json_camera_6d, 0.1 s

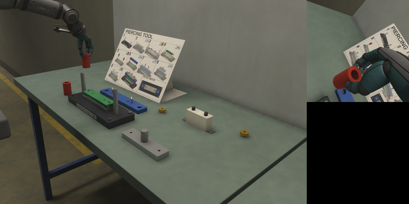R -304 -212 1253, -1 92 40, 37 -37 85, 28, tips 13 18 104, 20 59 105, 6 58 105. Base. Camera 500, 2 -92 -40
{"arm": {"position": [-0.304, -0.212, 1.253], "rotation": [-0.927, -0.161, 0.338, 0.374, -0.370, 0.850], "gripper": 0.028, "thumb": [0.013, 0.018, 0.104], "index": [0.020, 0.059, 0.105], "middle": [0.006, 0.058, 0.105]}, "base": [0.000, 0.000, 0.000]}

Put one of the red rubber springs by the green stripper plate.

{"arm": {"position": [-0.303, -0.210, 1.189], "rotation": [-0.976, -0.104, 0.191, 0.216, -0.387, 0.897], "gripper": 0.013, "thumb": [0.014, 0.034, 0.100], "index": [0.019, 0.051, 0.103], "middle": [0.005, 0.050, 0.102]}, "base": [0.000, 0.000, 0.000]}
